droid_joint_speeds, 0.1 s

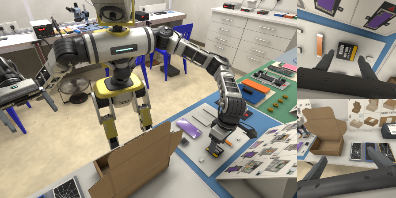R joints -30 35 74 143 -82 85 -20, 288 -357 250, 78 36 -52, 45 -89 5, 110. L joints 66 39 -69 81 -109 92 51, 513 234 48, 0 -1 -100, 23 -97 1, 65. Torso joints 371. Base. Camera 766 -195 609, -71 33 -62, 42 91 0

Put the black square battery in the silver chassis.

[0.00, 0.00, 0.00, 0.00, 0.00, 0.00, 0.00, 0.00, -0.03, -0.01, -0.01, -0.02, -0.02, -0.04, -0.01, 0.41, 0.000, 0.000, 0.000, 0.00]
